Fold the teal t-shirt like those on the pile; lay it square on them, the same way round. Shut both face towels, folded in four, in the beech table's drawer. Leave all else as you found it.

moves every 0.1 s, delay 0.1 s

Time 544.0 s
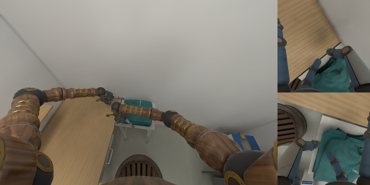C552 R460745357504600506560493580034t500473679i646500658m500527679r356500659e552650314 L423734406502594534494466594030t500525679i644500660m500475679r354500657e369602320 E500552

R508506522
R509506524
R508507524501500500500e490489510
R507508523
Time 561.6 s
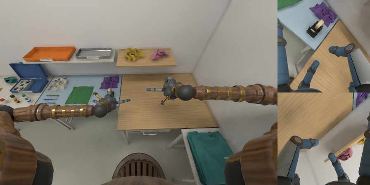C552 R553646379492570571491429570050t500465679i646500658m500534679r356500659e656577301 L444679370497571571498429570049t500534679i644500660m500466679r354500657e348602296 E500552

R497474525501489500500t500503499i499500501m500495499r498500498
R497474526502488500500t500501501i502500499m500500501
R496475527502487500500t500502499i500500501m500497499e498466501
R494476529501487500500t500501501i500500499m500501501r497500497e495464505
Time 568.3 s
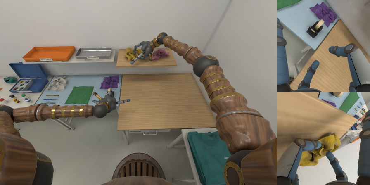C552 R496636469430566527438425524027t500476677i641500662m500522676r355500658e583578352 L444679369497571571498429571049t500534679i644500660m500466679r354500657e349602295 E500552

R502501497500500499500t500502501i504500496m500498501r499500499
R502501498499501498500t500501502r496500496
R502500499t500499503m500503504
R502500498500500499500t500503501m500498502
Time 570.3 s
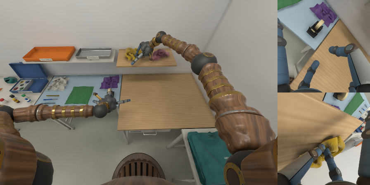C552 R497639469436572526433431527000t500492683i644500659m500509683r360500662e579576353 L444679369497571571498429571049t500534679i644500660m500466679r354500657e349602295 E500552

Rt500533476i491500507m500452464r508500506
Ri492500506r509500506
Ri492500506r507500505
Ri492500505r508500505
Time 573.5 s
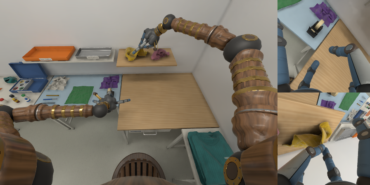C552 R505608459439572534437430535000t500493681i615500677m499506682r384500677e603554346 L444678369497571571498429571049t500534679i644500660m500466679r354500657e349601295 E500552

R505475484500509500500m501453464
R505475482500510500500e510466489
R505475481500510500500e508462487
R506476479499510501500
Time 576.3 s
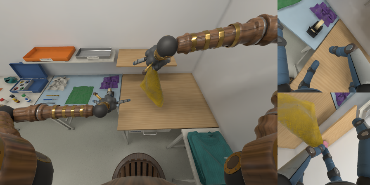C552 R522604394493574567492432573000t500493681i615500677m499506682r384500677e627528326 L444679370497571571498429571049t500534679i644500660m500466679r354500657e349602296 E500552

R503511486499505500500
R502510487499504500500
R502505491500503500500
R501501496
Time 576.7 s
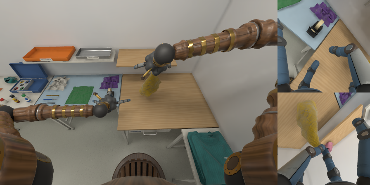C552 R523609389498574567497433574000t500493681i615500677m499506682r384500677e625530328 L444679370497571571498429571049t500534679i644500660m500466679r354500657e349602296 E500552

hold
hold
hold
hold
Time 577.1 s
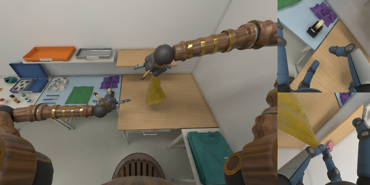C552 R524609389498574567498433574000t500493681i615500677m499506682r384500677e625530329 L444679370497571571498429571049t500534679i644500660m500466679r354500657e349602296 E500552

R500500500
hold
hold
R501499498
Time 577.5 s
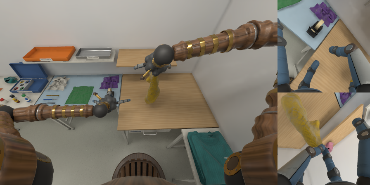C552 R523609389498574567498433574000t500493681i615500677m499506682r384500677e625531329 L444679370497571571498429571049t500534679i644500660m500466679r354500657e349602296 E500552

hold
hold
hold
hold
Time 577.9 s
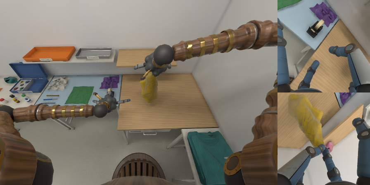C552 R523609389498574567498433574000t500493681i615500677m499506682r384500677e625531329 L444679370497571571498429571049t500534679i644500660m500466679r354500657e349602296 E500552

hold
hold
hold
hold
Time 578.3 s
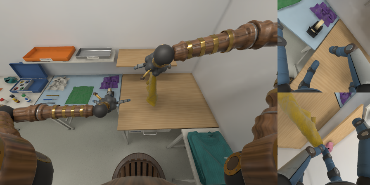C552 R523609389498574567498433574000t500493681i615500677m499506682r384500677e625531329 L444679370497571571498429571049t500534679i644500660m500466679r354500657e349602296 E500552

hold
hold
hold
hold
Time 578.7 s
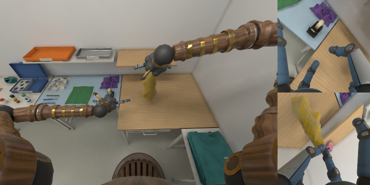C552 R523609389498574567498433574000t500493681i615500677m499506682r384500677e625531329 L444679370497571571498429571049t500534679i644500660m500466679r354500657e349602296 E500552

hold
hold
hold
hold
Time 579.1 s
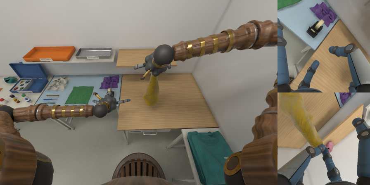C552 R523609389498574567498433574000t500493681i615500677m499506682r384500677e625531329 L444679370497571571498429571049t500534679i644500660m500466679r354500657e349602296 E500552

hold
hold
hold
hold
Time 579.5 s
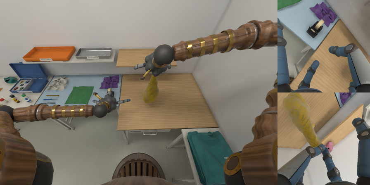C552 R523609389498574567498433574000t500493681i615500677m499506682r384500677e625531329 L444679370497571571498429571049t500534679i644500660m500466679r354500657e349602296 E500552

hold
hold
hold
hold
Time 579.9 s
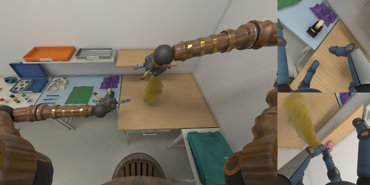C552 R523609389498574567498433574000t500493681i615500677m499506682r384500677e625531329 L444679370497571571498429571049t500534679i644500660m500466679r354500657e349602296 E500552

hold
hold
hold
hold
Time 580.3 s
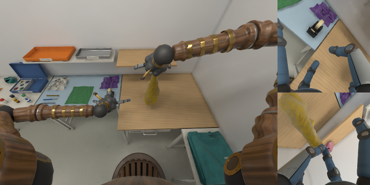C552 R523609389498574567498433574000t500493681i615500677m499506682r384500677e625531329 L444679370497571571498429571049t500534679i644500660m500466679r354500657e349602296 E500552

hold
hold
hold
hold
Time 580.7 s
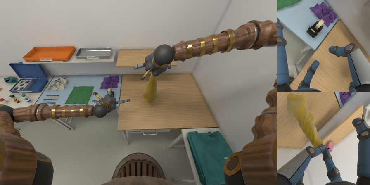C552 R523609389498574567498433574000t500493681i615500677m499506682r384500677e625531329 L444679370497571571498429571049t500534679i644500660m500466679r354500657e349602296 E500552

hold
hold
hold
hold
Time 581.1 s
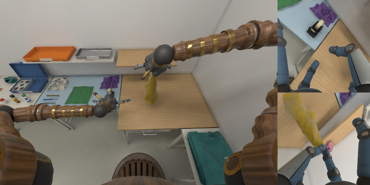C552 R523609389498574567498433574000t500493681i615500677m499506682r384500677e625531329 L444679370497571571498429571049t500534679i644500660m500466679r354500657e349602296 E500552

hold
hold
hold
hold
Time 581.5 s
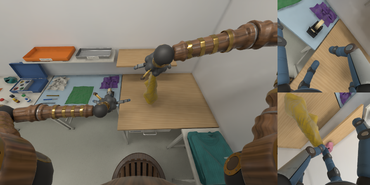C552 R523609389498574567498433574000t500493681i615500677m499506682r384500677e625531329 L444679370497571571498429571049t500534679i644500660m500466679r354500657e349602296 E500552

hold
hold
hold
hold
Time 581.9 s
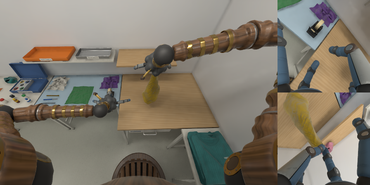C552 R523609389498574567498433574000t500493681i615500677m499506682r384500677e625531329 L444679370497571571498429571049t500534679i644500660m500466679r354500657e349602296 E500552

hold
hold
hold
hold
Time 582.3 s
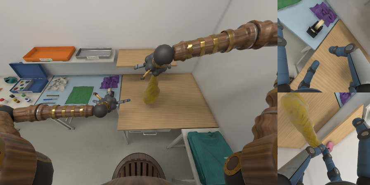C552 R523609389498574567498433574000t500493681i615500677m499506682r384500677e625531329 L444679370497571571498429571049t500534679i644500660m500466679r354500657e349602296 E500552

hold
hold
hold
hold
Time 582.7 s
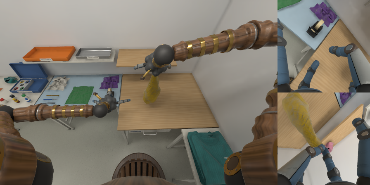C552 R523609389498574567498433574000t500493681i615500677m499506682r384500677e625531329 L444679370497571571498429571049t500534679i644500660m500466679r354500657e349602296 E500552

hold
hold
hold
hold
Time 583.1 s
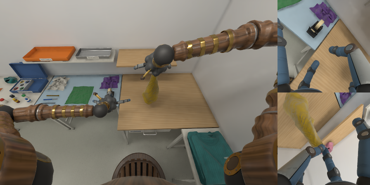C552 R523609389498574567498433574000t500493681i615500677m499506682r384500677e625531329 L444679370497571571498429571049t500534679i644500660m500466679r354500657e349602296 E500552

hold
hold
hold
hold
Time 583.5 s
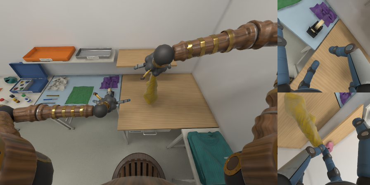C552 R523609389498574567498433574000t500493681i615500677m499506682r384500677e625531329 L444679370497571571498429571049t500534679i644500660m500466679r354500657e349602296 E500552

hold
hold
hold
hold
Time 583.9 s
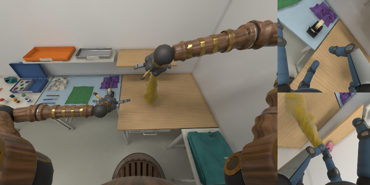C552 R523609389498574567498433574000t500493681i615500677m499506682r384500677e625531329 L444679370497571571498429571049t500534679i644500660m500466679r354500657e349602296 E500552

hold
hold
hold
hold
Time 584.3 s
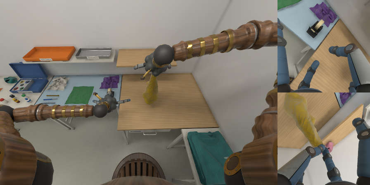C552 R523609389498574567498433574000t500493681i615500677m499506682r384500677e625531329 L444679370497571571498429571049t500534679i644500660m500466679r354500657e349602296 E500552

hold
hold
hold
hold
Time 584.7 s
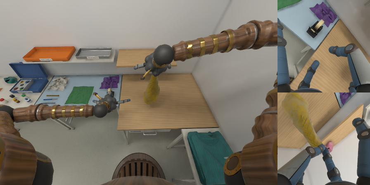C552 R523609389498574567498433574000t500493681i615500677m499506682r384500677e625531329 L444679370497571571498429571049t500534679i644500660m500466679r354500657e349602296 E500552

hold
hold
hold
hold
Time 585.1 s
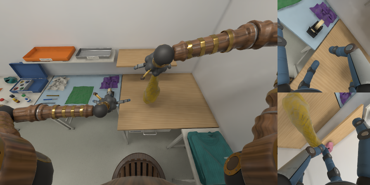C552 R523609389498574567498433574000t500493681i615500677m499506682r384500677e625531329 L444679370497571571498429571049t500534679i644500660m500466679r354500657e349602296 E500552

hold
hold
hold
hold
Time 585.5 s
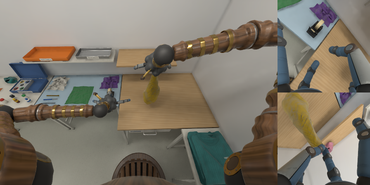C552 R523609389498574567498433574000t500493681i615500677m499506682r384500677e625531329 L444679370497571571498429571049t500534679i644500660m500466679r354500657e349602296 E500552

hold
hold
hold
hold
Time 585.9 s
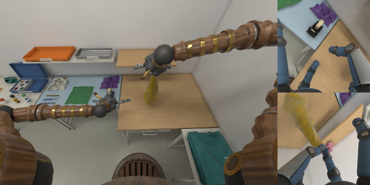C552 R523609389498574567498433574000t500493681i615500677m499506682r384500677e625531329 L444679370497571571498429571049t500534679i644500660m500466679r354500657e349602296 E500552

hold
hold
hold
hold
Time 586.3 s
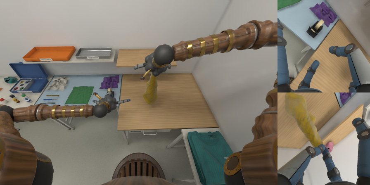C552 R523609389498574567498433574000t500493681i615500677m499506682r384500677e625531329 L444679370497571571498429571049t500534679i644500660m500466679r354500657e349602296 E500552

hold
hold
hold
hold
